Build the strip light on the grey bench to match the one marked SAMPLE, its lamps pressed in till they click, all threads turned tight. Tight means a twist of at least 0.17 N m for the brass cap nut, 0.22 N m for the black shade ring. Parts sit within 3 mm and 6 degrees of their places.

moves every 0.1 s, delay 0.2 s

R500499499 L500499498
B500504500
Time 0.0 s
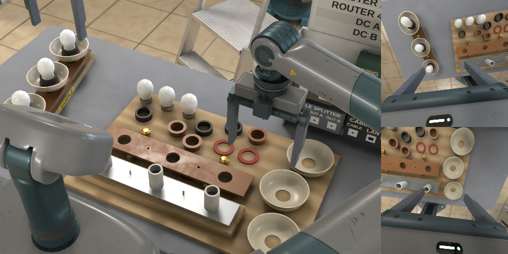C544 R534702440500600500589500454128e595650382 L416680520500600500589500454128e353616463

B500513501
B500525502
B499538504
B499549505
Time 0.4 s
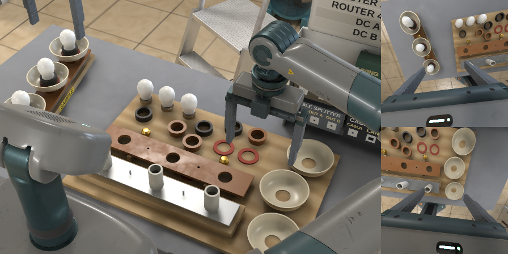C544 R532702442499600500589501454128e593650384 L414680521499600500589501454128e351616464

B499556506
B499561506
B499563506
B499563505
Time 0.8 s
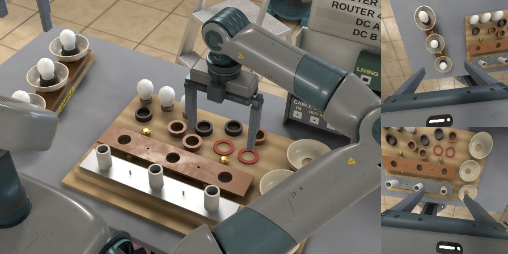C544 R510702454500600500590500456128e574650395 L390680531500600500590500456128e331616471

B499559506
B499553505
B500545505
R503500497 B500535504
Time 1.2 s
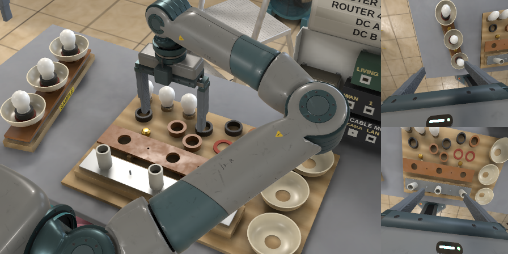C544 R484702467500600500590500457128e549650409 L363680542500600500590500457128e305616481

B500522502
B500510501
hold
hold
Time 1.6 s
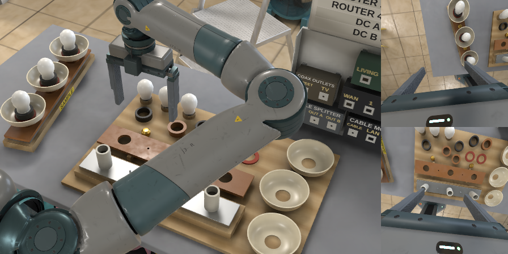C544 R471702473500600500591499458128e535650417 L349681548500600500591499458128e290616487

hold
hold
hold
hold
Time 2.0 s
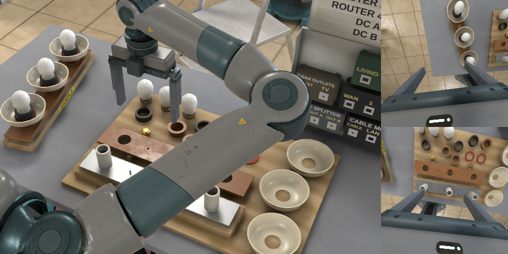C544 R472702473500600500591500458128e534650417 L350680547500600500591500458128e289616487

hold
hold
R503502501500512500500
R505506505500526500494
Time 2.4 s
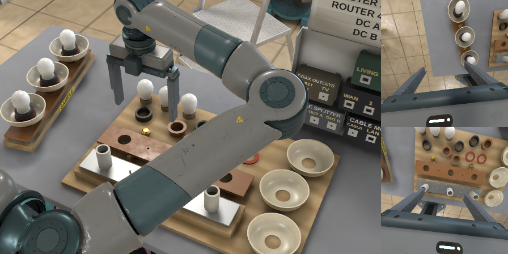C544 R471702473500600500591500458128e534650418 L349680547500600500591500458128e289616487

R508517511500542500500
R512530515501553500489e501507502
R514546518501560500500e503513503
R516556519501563500488e503519505
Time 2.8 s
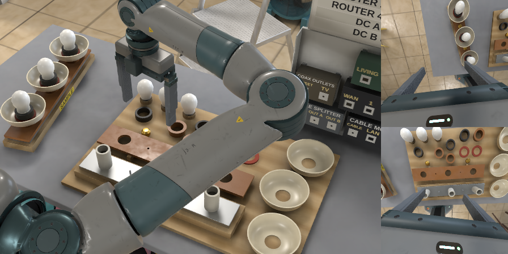C544 R473705475500600500574500433111e534650418 L349680547500600500591500458128e289616487

R515563519500564500500e503525508
R514566517500563500489e503528509
R511563514501557500500e502527509
R509557510501549499500
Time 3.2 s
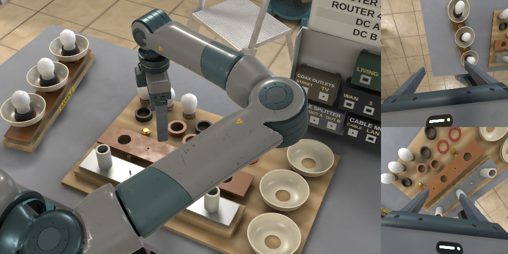C544 R478724482500600499512499401089e535655419 L350680547500600500591500458128e289616487

R506545506501535500500
R504533503501522500500
R502520501
R501511500
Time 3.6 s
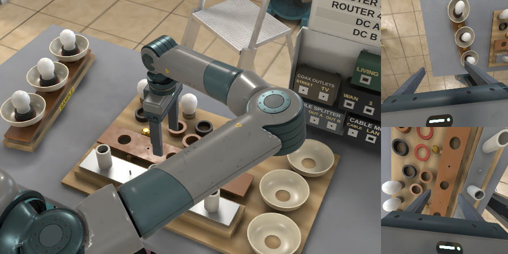C544 R480740485500600499464499407088e535663422 L350680547500600500591500458128e289616487

hold
hold
hold
hold
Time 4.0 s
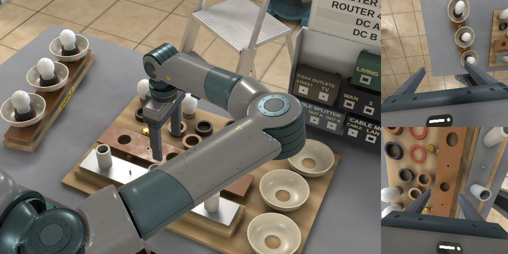C544 R481746486500600500456500410088e536666422 L350680547500600500591500458128e289616487

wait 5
R500499498
hold
hold
hold
R500504499
R500510499
R500521499
R500528499500501500500
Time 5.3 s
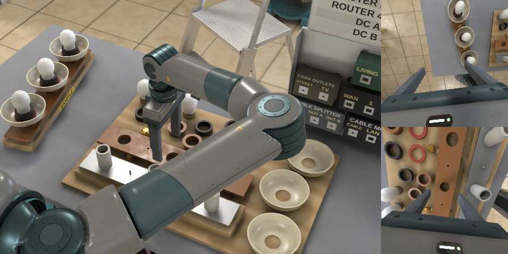C544 R481746486500600500456500410088e536666422 L350680547500600500591500458128e289616487

R500528498
R500522499
R500514499
R500507499
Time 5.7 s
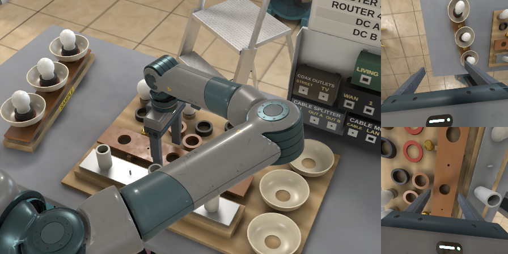C544 R481755486500600500455500411088e536671423 L350680547500600500591500458128e289616487

hold
R500501498500500500472
hold
hold
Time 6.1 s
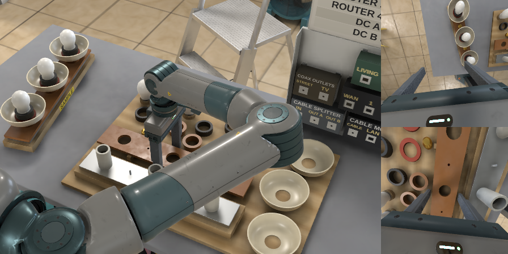C544 R481758486500600500455500411088e536673423 L350680547500600500591500458128e289616487

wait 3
R500493499
R500485499
R500468499e498481499
R500455498e498474497
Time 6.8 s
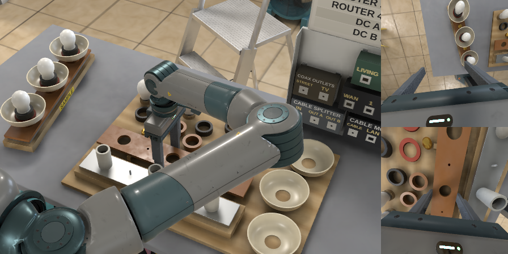C544 R481757486500600500455500411075e536673423 L350680547500600500591500458128e289616487

R497447493e499469493
R494448485
R490456472500499500500
R487466461
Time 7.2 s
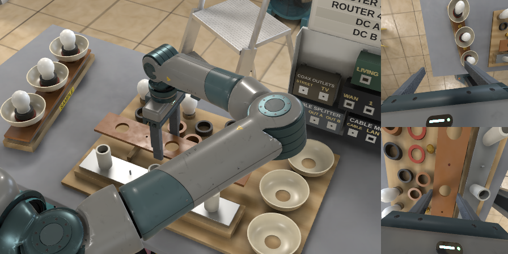C544 R481746485500600500455500411075e536666422 L350680547500600500591500458128e289616487

R483480451
R481492447
R483502452e506498486
R487508463e504500491
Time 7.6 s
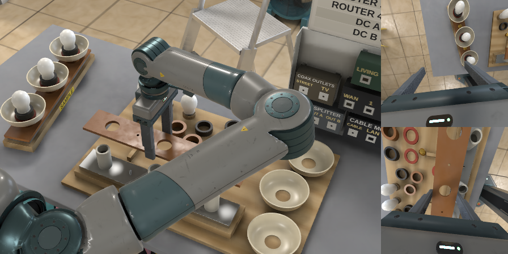C544 R476733473500600501455501410075e538659416 L350680547500600500591500458128e289616487

R492508476
R495506486
R498503493
hold
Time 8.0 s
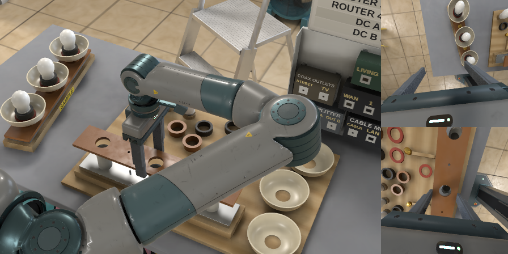C544 R472735462500600500456500410075e540659411 L350680547500600500591500458128e289616487

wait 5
R500499499
R499500499
R499502499
R500503499
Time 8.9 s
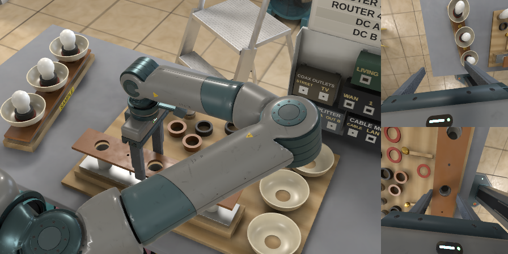C544 R472736461500600500456500410075e540659411 L350680547500600500591500458128e289616487

R500503499
R500503499
R500504499
R500504499
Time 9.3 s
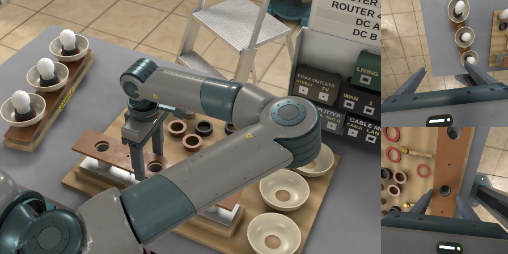C544 R472738461500600500456500410075e540660411 L350680547500600500591500458128e289616487

R500503499
hold
hold
hold
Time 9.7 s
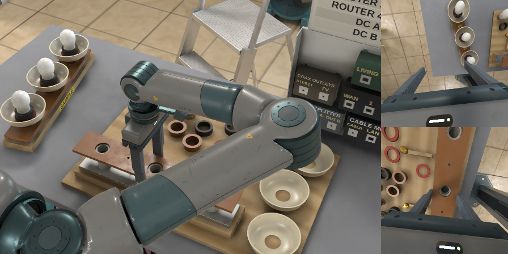C544 R472739461500600500456500410075e540661412 L350680547500600500591500458128e289616487

R499505499
R500511498
R500517498
R500520499
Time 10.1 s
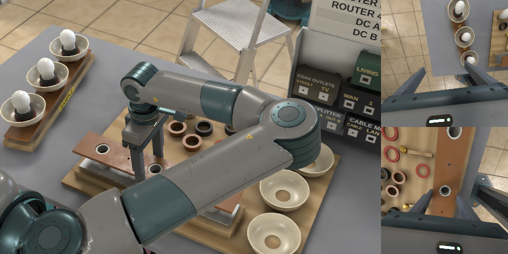C544 R472740461500600500456500410075e540661412 L350680547500600500591500458128e289616487

R500521499
R500522499
R500519499
R500515498
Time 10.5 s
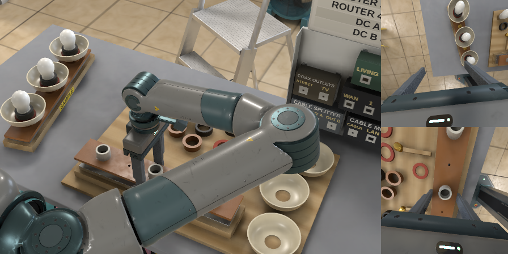C544 R472747461500600500456500410075e541665413 L350680547500600500591500458128e289616487

R500509499
hold
hold
hold
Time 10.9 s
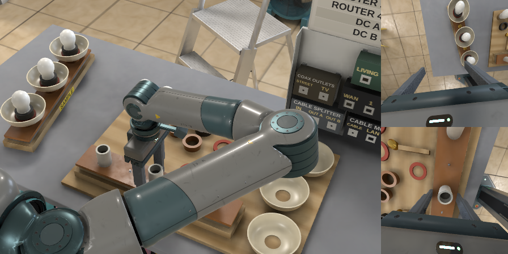C544 R472752461500600500456500410075e541669414 L350680547500600500591500458128e289616487

hold
R500500499500500500517
hold
hold
hold
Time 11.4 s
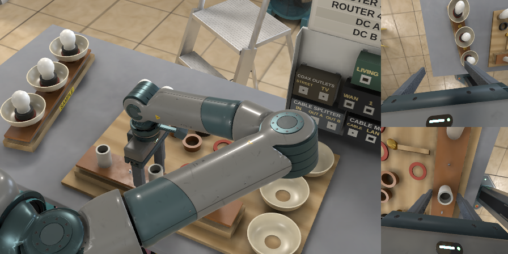C544 R472752461500600500456500410092e541669414 L350680547500600500591500458128e289616487

R500496499
R500490499e498490500
R500478500e497483499
R499466501e497478498
R498458507
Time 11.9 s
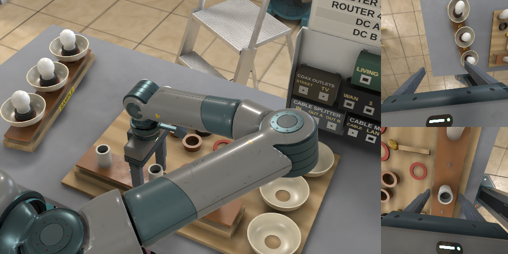C544 R472751461500600500456500410092e541669414 L350680547500600500591500458128e289616487

R497456517
R496462531500493500500
R494469546500480500500
R492481556500464499489e479505539
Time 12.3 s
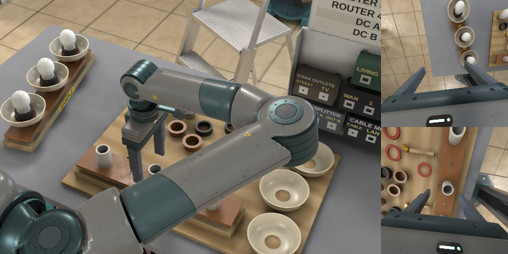C544 R471738464500600500456500410092e539661414 L350680547500600500591500458128e289616487

R491492562500451500500e477525546
R491503563501442500477e476532546
R492513562501438500500
R492521560501436500478
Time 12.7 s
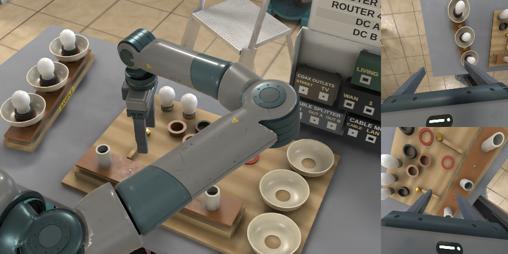C544 R469732483500600499495499400067e533661424 L349680548500600500591500458128e289616487

R493528554501435500500
R494532548501435500500
R495533537502438500500
R497529527502444500500
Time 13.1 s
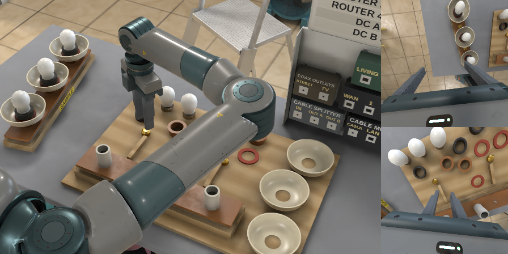C544 R466739502499600499562500421036e525670438 L350680548500600500591500458128e289616487

R499522517502457500500
R500514509501471500500e494507506
R500507504501484499500
hold
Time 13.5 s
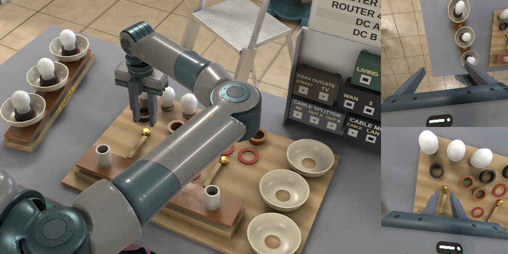C544 R465748511499600499595501469036e519678445 L349680548500600500591500458128e289616487

hold
hold
hold
hold
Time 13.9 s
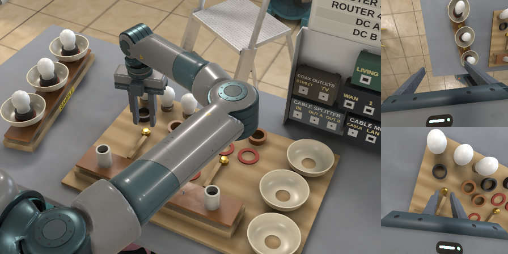C544 R465749512500600500598500478036e518678446 L349680547500600500591500458128e289616487

hold
hold
R501499498
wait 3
R501507499
R501515499
R501523498
R500526498
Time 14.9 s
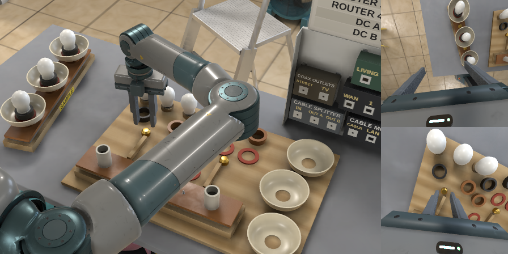C544 R465749512500600500598500478036e518678445 L349680547500600500591500458128e289616487

R500521498
R500513499
R500506499
R500502499500500501474
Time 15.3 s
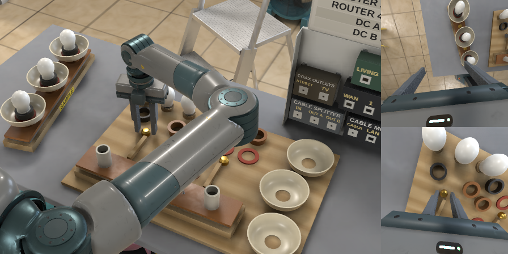C544 R465757512500600500598500478036e518683446 L349680548500600500591500458128e289616487

hold
hold
hold
hold
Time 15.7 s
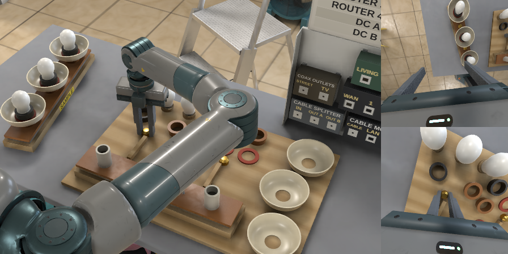C544 R465759512500600500598500478023e518684446 L349680547500600500591500458128e289616487

hold
R501492498501494500500
R501484498501487500500
R500473494501479500500
R498467487500473500500
